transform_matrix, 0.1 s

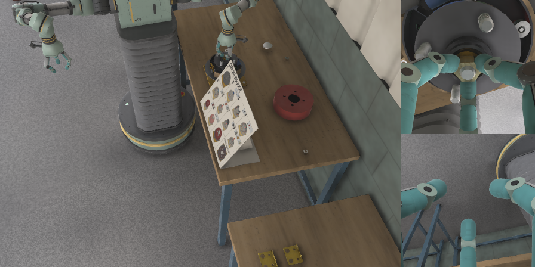R 380 -450 272, 0 0 -100, -64 77 0, 50, tips 0 -33 147, 29 16 147, -29 17 147. L 370 364 148, 0 0 -100, 100 6 0, 17, tips 0 16 146, 14 -10 146, -15 -8 146. Base. Camera 1843 -153 1518, -59 15 -80, 25 97 0
right matrix: -0.766 -0.643 0.001 0.380 -0.643 0.766 -0.002 -0.450 0.001 -0.003 -1.000 0.272; gripper: 0.050; thumb: 0.000 -0.033 0.147; index: 0.029 0.016 0.147; middle: -0.029 0.017 0.147
left matrix: -0.063 0.998 0.001 0.370 0.998 0.063 0.003 0.364 0.003 0.001 -1.000 0.148; gripper: 0.017; thumb: 0.000 0.016 0.146; index: 0.014 -0.010 0.146; middle: -0.015 -0.008 0.146
base: 0.000 0.000 0.000

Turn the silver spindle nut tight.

right matrix: -0.766 -0.643 0.001 0.380 -0.643 0.766 -0.003 -0.450 0.002 -0.003 -1.000 0.272; index: 0.028 0.017 0.147; middle: -0.028 0.017 0.147
left matrix: 0.513 0.858 0.001 0.370 0.858 -0.513 0.002 0.363 0.002 0.000 -1.000 0.149; gripper: 0.002; thumb: 0.000 -0.008 0.131; index: -0.014 0.009 0.123; middle: 0.016 0.009 0.123
